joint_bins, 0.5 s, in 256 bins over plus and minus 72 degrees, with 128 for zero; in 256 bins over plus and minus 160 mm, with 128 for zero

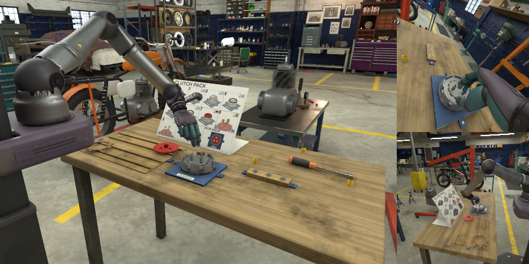R joints -23 66 -33 86 -18 60 136, 512 -153 87, -3 -28 -96, -50 -83 26, 19, tips 15 30 124, 24 63 125, 6 64 125, -10 41 66, -21 40 59. Torso joints 798. Base. Camera -245 -780 489, 73 59 -34, 63 -78 0

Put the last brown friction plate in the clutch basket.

128 127 128 128 128 128 127 54 128 126 128 128 131 129 128 127 127 128 128 128 128 128 128 128 128 128 128
